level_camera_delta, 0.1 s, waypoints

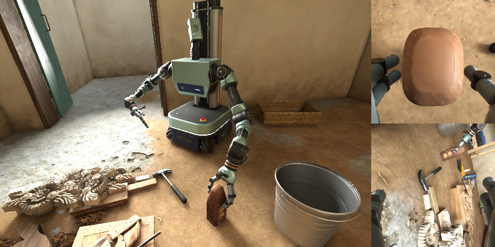R -331 547 1195, 61 39 -69, -2 -86 -51, 126, tips 0 -75 146, 12 74 147, -12 74 147. L 113 669 589, -40 87 -30, -60 0 80, 87, tips 0 51 146, 12 -53 147, -12 -53 147. Camera 805, -2 44 90, 100 5 0

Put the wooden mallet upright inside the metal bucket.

R500500500 L500500500500500500492t500499500i500508500m500508500
